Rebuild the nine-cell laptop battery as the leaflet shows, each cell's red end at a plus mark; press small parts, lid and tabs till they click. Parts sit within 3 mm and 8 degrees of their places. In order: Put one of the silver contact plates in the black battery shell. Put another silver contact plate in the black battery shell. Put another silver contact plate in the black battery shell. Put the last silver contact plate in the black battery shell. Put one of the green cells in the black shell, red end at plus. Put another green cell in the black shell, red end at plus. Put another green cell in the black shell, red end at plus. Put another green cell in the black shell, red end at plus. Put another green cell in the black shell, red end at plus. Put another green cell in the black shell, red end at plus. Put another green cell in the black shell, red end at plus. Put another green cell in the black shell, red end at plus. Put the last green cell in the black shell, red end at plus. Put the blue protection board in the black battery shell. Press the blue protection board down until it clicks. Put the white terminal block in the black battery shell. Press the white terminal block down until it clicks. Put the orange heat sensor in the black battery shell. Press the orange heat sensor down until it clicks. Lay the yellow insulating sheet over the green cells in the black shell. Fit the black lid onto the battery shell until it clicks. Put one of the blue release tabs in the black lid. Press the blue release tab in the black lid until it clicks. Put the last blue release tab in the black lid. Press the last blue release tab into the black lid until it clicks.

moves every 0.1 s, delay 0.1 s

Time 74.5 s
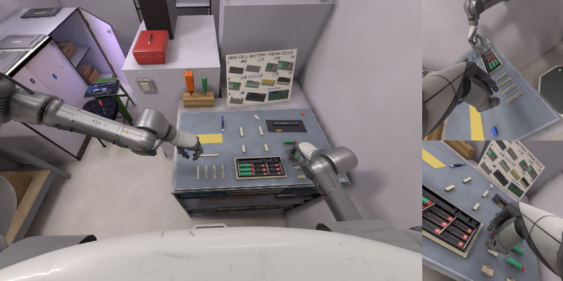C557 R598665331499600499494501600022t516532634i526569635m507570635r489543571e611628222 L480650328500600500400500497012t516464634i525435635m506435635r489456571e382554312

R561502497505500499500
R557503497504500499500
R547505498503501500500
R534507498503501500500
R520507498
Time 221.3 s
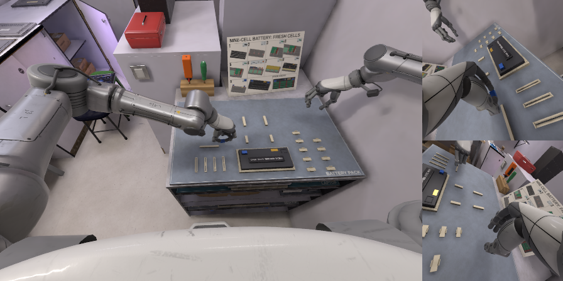C557 R617627380500600500411500545035t514525634i526576636m507576635r489543571e643548288 L517646344493600497401493487006t517465623i518433623m507452568r489455561e413564327

L560498491500501500500t501487495
L560498491500501501500t501487495
L560498491500501501500t501487495
L560498491t501487495
L559499491500500500500t501486494e562502492
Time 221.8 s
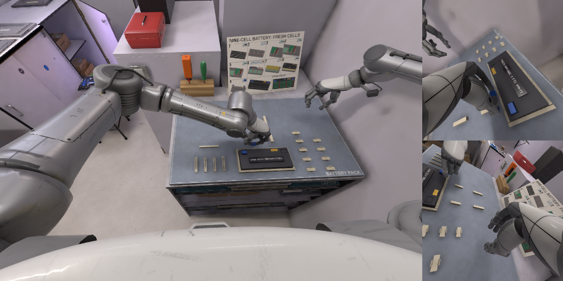C557 R617628380500600500411500545035t514525634i526576636m507576635r489543571e643548288 L549645340490599496401490489006t517465623i518433623m507452568r488454560e445567331

L557500492500500500500t501486494e562501488
L551503493500501500500t501487494e556504484
L541506494t500487495e547507483
L526508496t500487495
L510508498t500487495
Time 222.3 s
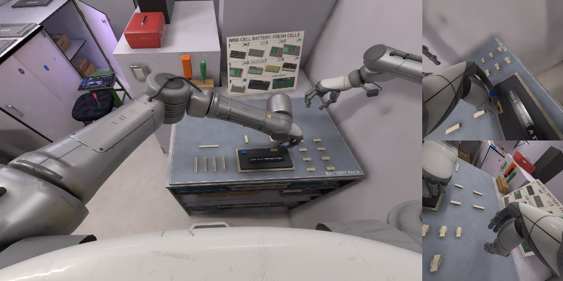C557 R616627380500600500411500545035t514525634i526576636m507576635r489543571e643548288 L578647336489599494401488490006t517465622i518433623m507452568r488454560e474568324

L500506500t500487495
L497504500t500487495
L498503499501500500500t500486495
L499501499t500486495
Lt500486495
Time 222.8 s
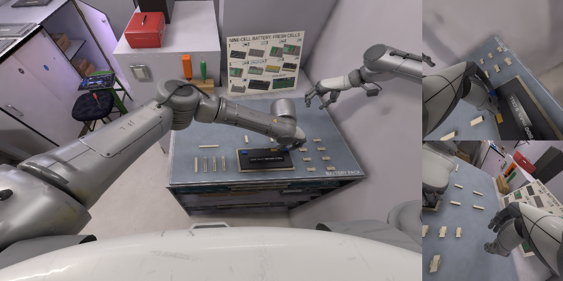C557 R616627380500600500411500545035t514525634i526576636m507576635r489543571e643548288 L581650336489599495401489490006t517465622i518433623m507452568r488454560e478571322

Lt500486494
Lt500486494
Lt500486494
Lt500486495i502512495
L498498499t500486495
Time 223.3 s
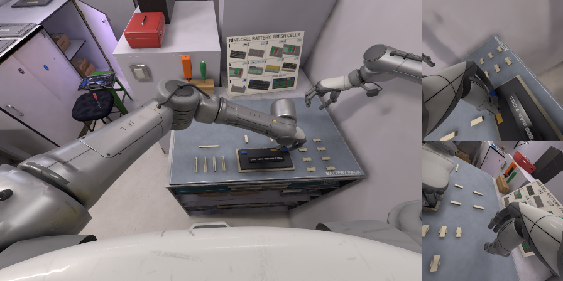C557 R616627380500600500411500545035t514525634i526576636m507576635r489543571e643548288 L581651336489599496401489490006t517465622i518433623m507452568r488454560e478571322

Lt500486495
Lt500486494
Lt500486494
Lt500486494
L498499498t500487495
Lt500487495
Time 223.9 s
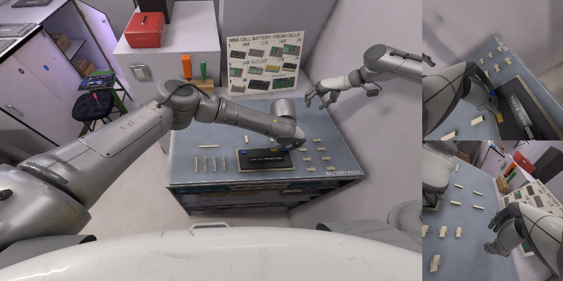C557 R616627380500600500411500545035t514525634i526576636m507576635r489543571e643548288 L581650336489599496401489490006t517465622i518433623m507452568r488454560e478571322

L497501497t500486495
Lt500486494
L498501498t500486494
L499500499t500486494
Lt500487495
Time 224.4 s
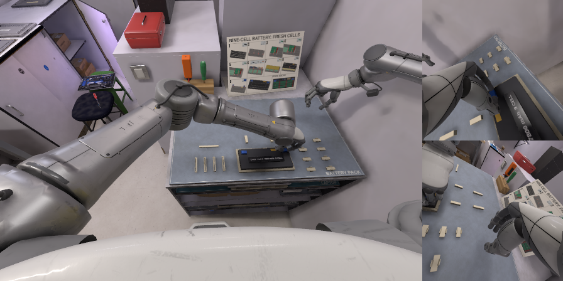C557 R616627380500600500411500545035t514525634i526576636m507576635r489543571e643548288 L580651336489599496401489490006t517465622i518433623m507452568r488454560e477571322

Lt500487495
Lt500487495
Lt500490496i502509496
Lt500497499i501503499
Lt500501500i500499500
hold
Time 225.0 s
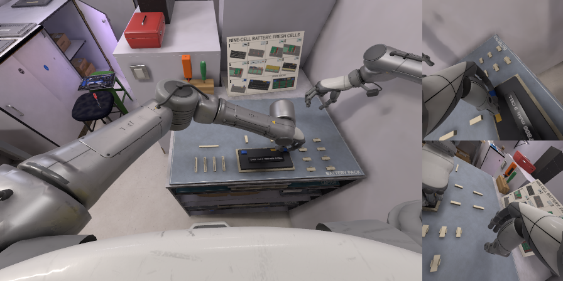C557 R616627380500600500411500545035t514525634i526576636m507576635r489543571e643548288 L580651336489599496401489490006t517465622i519433623m507452568r488454560e477571322

Lt500501500
Lt500502500i500499500
Lt499504500i499497500
Lt499505500i499495500m500501503r500501503
Lm500501507r500501506
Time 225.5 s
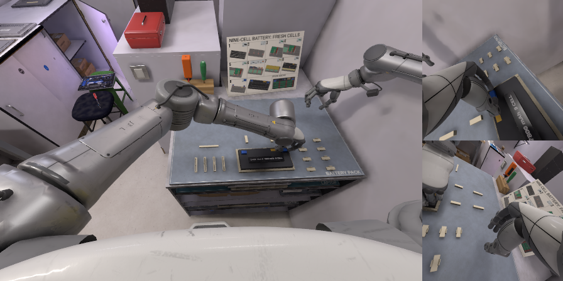C557 R616627380500600500411500545035t514525634i526576636m507576635r489543571e643548288 L580651336489599496401489490011t517468622i518430623m507452568r488454560e477571322

Li500498500m500502508r500501507
Lm500501508r501501506
L499496499t500501500m499500505r501501505
L500493499500500498500m499499503r501501504
L508492501501500487500m500499502
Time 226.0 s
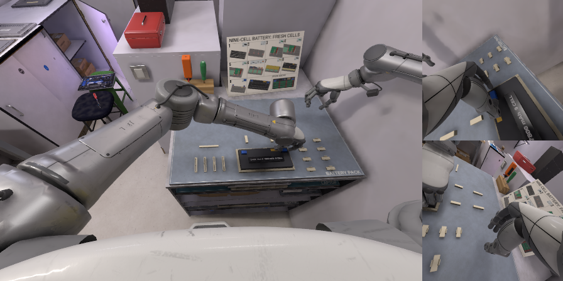C557 R616627380500600500411500545035t514525634i526576636m507576635r489543571e643548288 L580650336489599496401489490015t516471622i518427623m507453579r489456569e477571322

L514493503502500477500
L509498502502500482500m500500501
L503503500
L500507499
L500509498
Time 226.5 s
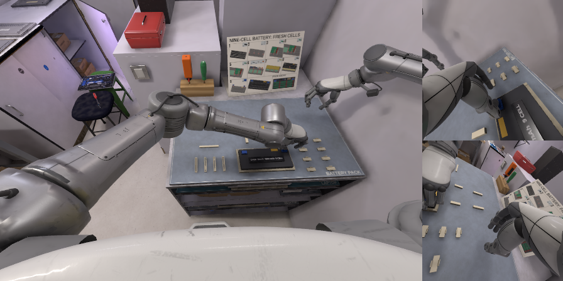C557 R617627380500600500411500545035t514525634i526576636m507576635r489543571e643548288 L586650337512599498401512490015t516472622i518427623m507453580r490456571e471579322

L499508498
L499509498
L499509499t500500502
hold
Lt500501503
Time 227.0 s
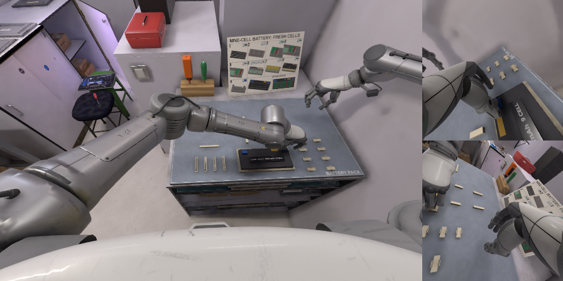C557 R617627380501600500411500545035t514525634i526576636m507576635r489543571e644549289 L587651338512599498401512490014t516471620i518427623m507453580r490456571e472580322

L500506498t500501504
L500499498
L499491498t500502504
L499491498
Lt500501500
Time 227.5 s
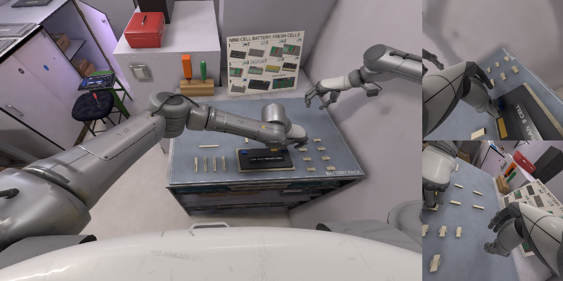C557 R617628380500600500411500545035t514525634i526576636m507576635r489543571e643548288 L586649337512599498401512490016t516472624i518427623m507453580r490456571e471579322

Lt500499498
hold
L497497499
L488488501e491490507
L476479502
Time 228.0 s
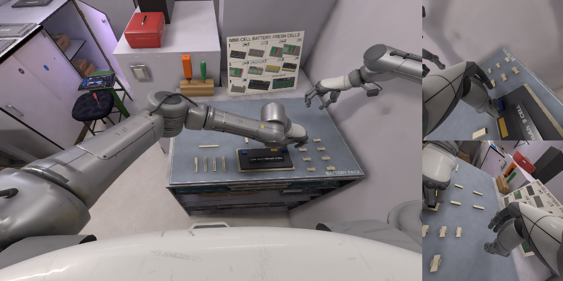C557 R616627380500600500411500545035t514525634i526576636m507576635r489543571e643548288 L585647337512599498401512490015t516471622i518427623m507453580r490456571e470579322

L457479504500500501500
L442482507500500502500
L435486508500500502500
L434488508499500503500e445479509
L434489508499500503500e447475506
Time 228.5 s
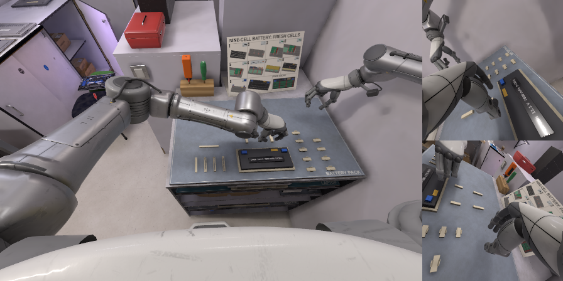C557 R617627380500600500411500545035t514525634i526576636m507576635r489543571e643548288 L559638341511599499401511490015t516471622i518427623m507453580r490456571e446573329

L434490508500500503500
L434491508500500503500
L433491508499500503500
L433490508499501504500
L433490508
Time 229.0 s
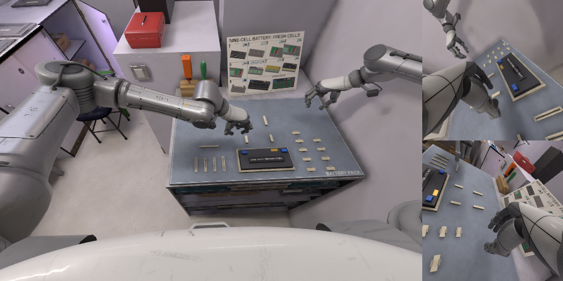C557 R617627380500600500411500545035t514525634i526576636m507576635r489543571e643548288 L524634346506600500401506489015t516471622i518427623m507453580r490456571e415563328

L433491508500500503500e457466486
L434492508500500503500
L438491508500500503500
L443492506499500503500
L454494505
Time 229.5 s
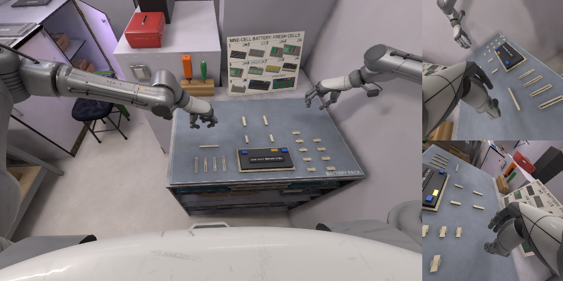C557 R617627380500600500411500545035t514525634i526576636m507576635r489543571e644548288 L490629351502600501401502490015t516471622i518427623m507453580r490456571e391547319

L466495504
R499499499 L481497502
L493498500500500501500
hold
hold
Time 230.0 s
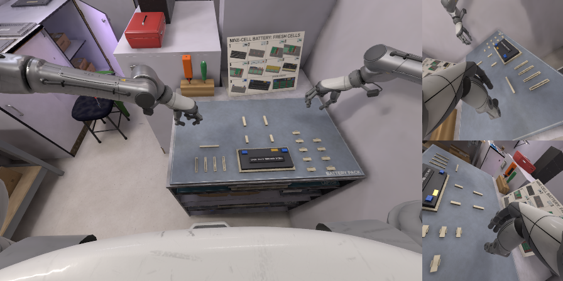C557 R617627380500600500411500545035t514525634i526576636m507576635r489543571e644548288 L478628353501600500401501490015t516471622i518427623m507453580r490456571e382541313

hold
hold
hold
hold
hold
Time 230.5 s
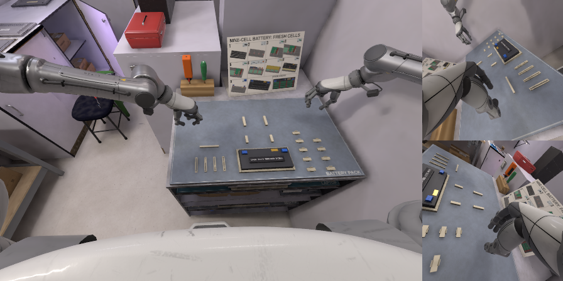C557 R617627380500600500411500545035t514525634i526576636m507576635r489543571e644548288 L478628353500600500401500490015t516471622i518427623m507453580r490456571e382541313

hold
hold
hold
hold
hold
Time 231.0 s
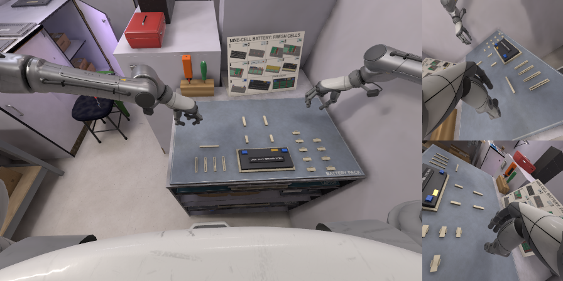C557 R617627380500600500411500545035t514525634i526576636m507576635r489543571e644548288 L478628353500600500401500490015t516471622i518427623m507453580r490456571e382541313

done
